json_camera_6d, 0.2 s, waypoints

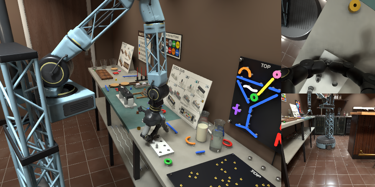R 53 235 1098, -11 88 46, 64 -29 71, 5, tips 0 -16 157, 30 118 163, 0 12 159, -30 115 166. Base. Camera 1554, 0 -93 -37
{"arm": {"position": [0.053, 0.235, 1.098], "rotation": [-0.758, -0.377, 0.533, 0.644, -0.294, 0.707], "gripper": 0.005, "thumb": [0.000, -0.016, 0.157], "index": [0.030, 0.118, 0.163], "middle": [0.000, 0.012, 0.159], "ring": [-0.030, 0.115, 0.166]}, "base": [0.000, 0.000, 0.000]}

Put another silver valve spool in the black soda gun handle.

{"arm": {"position": [0.053, 0.235, 1.098], "rotation": [-0.758, -0.376, 0.533, 0.643, -0.294, 0.707], "gripper": 0.000, "thumb": [0.000, -0.014, 0.156], "index": [0.030, 0.110, 0.169], "middle": [0.000, 0.007, 0.158], "ring": [-0.030, 0.111, 0.169]}, "base": [0.000, 0.000, 0.000]}
